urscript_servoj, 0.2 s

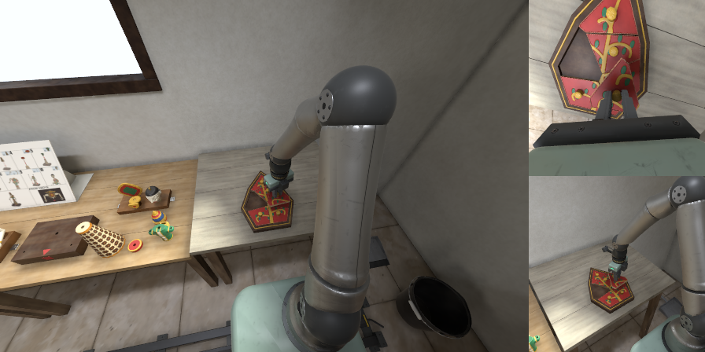R joints 11 26 14 122 -11 33 -12, 461 5 96, 0 0 -100, 37 -93 0, 17. Torso joints 503. Camera 10 137 733, 65 -11 -75, -17 -99 0
servoj([0.1989, 0.4483, 0.2442, 2.1363, -0.1890, 0.5770, -0.2019])
rq_move(217)
set_torso([0.503])

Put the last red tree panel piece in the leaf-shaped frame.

servoj([0.0809, 0.4836, 0.2442, 2.0780, -0.1979, 0.6021, -0.0978])
rq_move(255)
